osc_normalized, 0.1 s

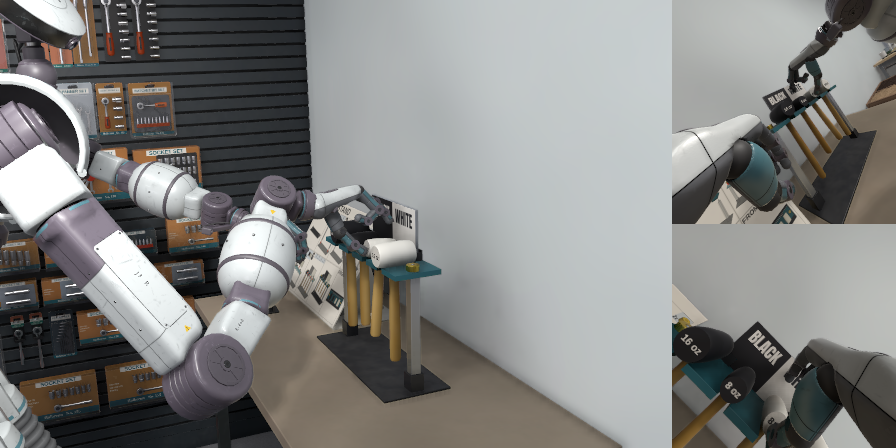R 748 -35 322, 65 -14 -75, 76 17 63, 48, tips 21 11 153, 21 106 154, 9 54 93. L 646 258 203, 43 -37 -82, -63 53 -57, 20, tips 22 -38 153, 30 -78 155, 6 -78 155. Base. Camera 114 -1455 693, 35 91 -22, 93 -37 -4

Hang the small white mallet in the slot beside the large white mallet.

[0.000, 0.000, 0.000, 0.000, 0.000, 0.000, 0.44, 0.000, 0.000, 0.000, 0.000, 0.000, 0.000, 0.000, 0.000, 0.000, 0.000, 0.000, 0.000, 0.000, 0.000, 0.000, 0.67, 0.000, 0.000, 0.000, 0.000, 0.000, 0.000, 0.000, 0.000, 0.000, 0.000, 0.000, 0.000]
